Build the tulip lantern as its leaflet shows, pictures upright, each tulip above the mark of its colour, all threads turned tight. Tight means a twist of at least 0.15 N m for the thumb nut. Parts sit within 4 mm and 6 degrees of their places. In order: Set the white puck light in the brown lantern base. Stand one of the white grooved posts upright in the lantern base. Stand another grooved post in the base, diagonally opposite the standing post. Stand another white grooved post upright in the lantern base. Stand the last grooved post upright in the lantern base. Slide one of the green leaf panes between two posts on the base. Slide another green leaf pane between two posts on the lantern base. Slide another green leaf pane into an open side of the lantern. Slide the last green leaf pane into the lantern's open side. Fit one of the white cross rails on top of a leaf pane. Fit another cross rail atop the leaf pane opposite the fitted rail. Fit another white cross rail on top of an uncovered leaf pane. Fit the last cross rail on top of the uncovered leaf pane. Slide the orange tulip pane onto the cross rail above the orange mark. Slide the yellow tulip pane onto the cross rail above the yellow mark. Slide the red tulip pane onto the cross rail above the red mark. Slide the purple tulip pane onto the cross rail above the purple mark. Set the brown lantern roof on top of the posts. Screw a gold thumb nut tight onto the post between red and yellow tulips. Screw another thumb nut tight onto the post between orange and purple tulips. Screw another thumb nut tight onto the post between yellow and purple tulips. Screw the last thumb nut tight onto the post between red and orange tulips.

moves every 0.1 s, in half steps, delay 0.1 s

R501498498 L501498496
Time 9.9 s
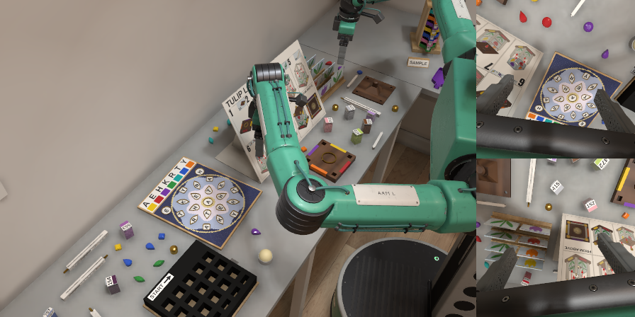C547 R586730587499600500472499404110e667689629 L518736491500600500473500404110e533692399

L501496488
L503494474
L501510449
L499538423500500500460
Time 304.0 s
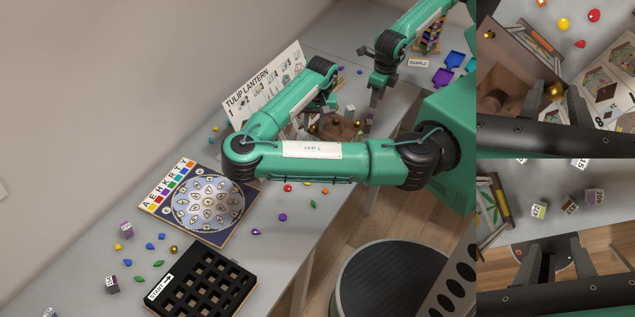C547 R611752551500600500560500580040e680679608 L557754520500600500401500487032e502705445

L502498501500386500500
L502498499500388500500
L504498499500388500500e501494502
L502498499499388502500
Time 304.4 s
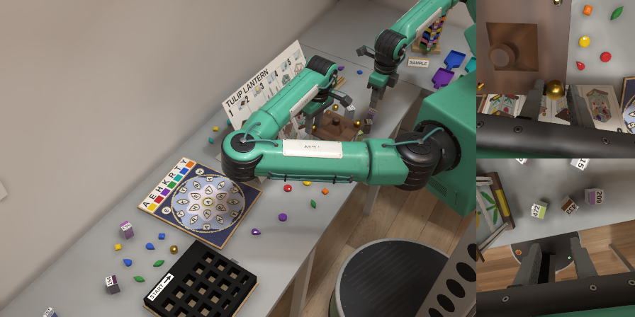C547 R611752551500600500560500580040e680679608 L557754520501600500444501417032e502704445

L502498499499388502500
L502498499501388502500e501494502
L502498501501386502500
L502498501500386500500
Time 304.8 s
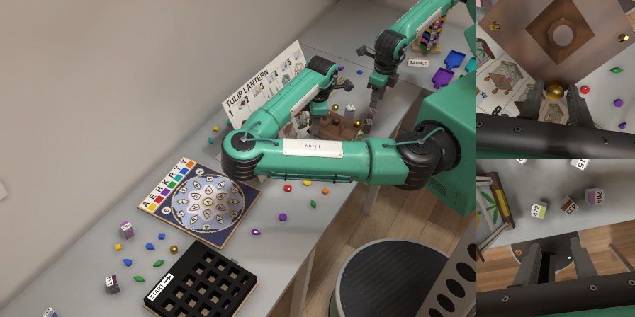C547 R611752551500600500560500580040e680679608 L557753520500600500526500403032e502703445

L502498499500388500500e500496500
L502498499502388501500
L504498499501388502500
L502498501499388502500e501490504
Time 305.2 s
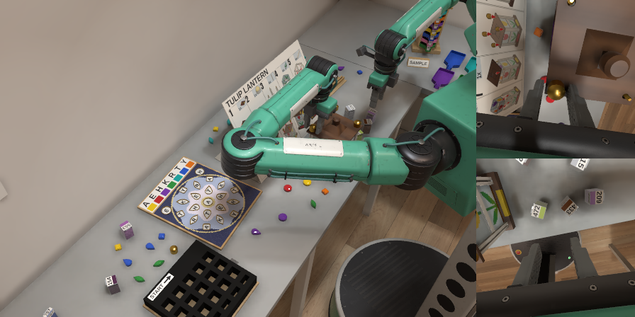C547 R611752551500600500560500580040e680679608 L557754520500600501589500455032e502703445

L502498501500388500500
L502496499500388500500
L502496499499388502500
L502500499499388502500e501490504
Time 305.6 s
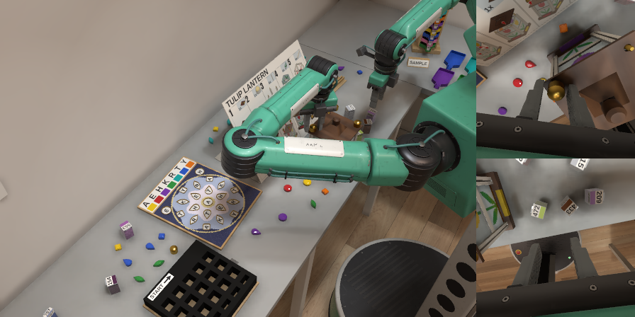C547 R611752551500600500560500580040e681679608 L557753520500600500593500538032e502701445

L502500501499388502500
L502498501499388502500
L502498499502388501500
L502498499502388501500
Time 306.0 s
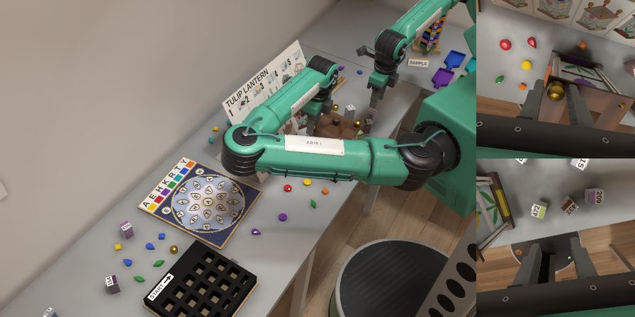C547 R611752551500600500560500580040e681679608 L557754520500600500533500595032e503700445

L502498499499390502500e501488504
L504498499499402502500
L504498501500420500500
L502498499500452500500
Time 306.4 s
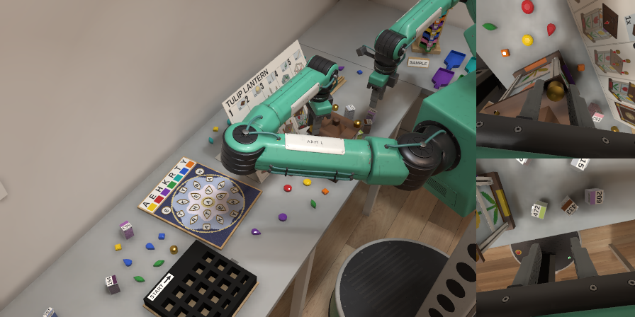C547 R611752551500600500560500580040e680679608 L557754520500600500457500590032e503698445

hold
hold
hold
L502498501500534500468
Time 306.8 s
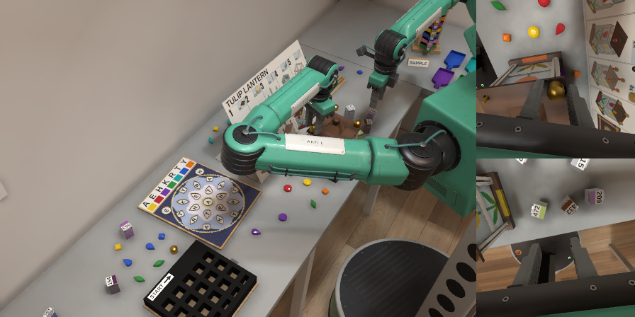C547 R611752551500600500560500580040e680679608 L557753520500600500445500584032e503698445

L502498501500568500500
L502498499500592500500
L502500499500606500500e499504502
L502500499500610500500
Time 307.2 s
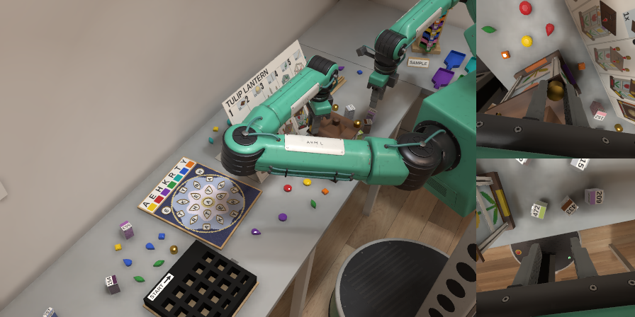C547 R611752551500600500560500580040e680679608 L557753520500600500497500600022e502700445

L502500499498612499500
L502500499498612499500e499502502
L502500499498612499500
L502500499498612499500
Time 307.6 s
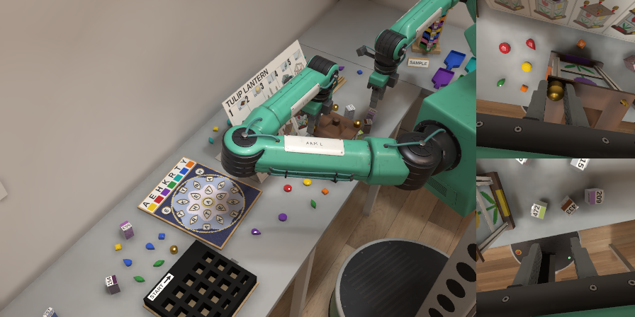C547 R611752551500600500560500580040e680679608 L557753520500600501572500569022e502700445

L502500499498612499500
L502500499498614499500e499504504
L502500499500612500500
L502500499500612500500
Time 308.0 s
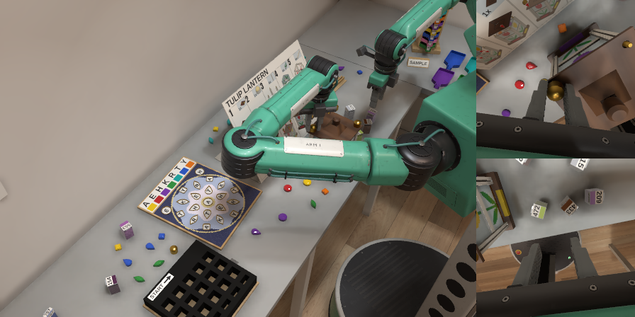C547 R611752551500600500560500580040e680679608 L557754521500600501600500491022e502702445

L502500499498612499500
L502500499498612499500e499500502
L502500499499612498500
L502500499499612498500
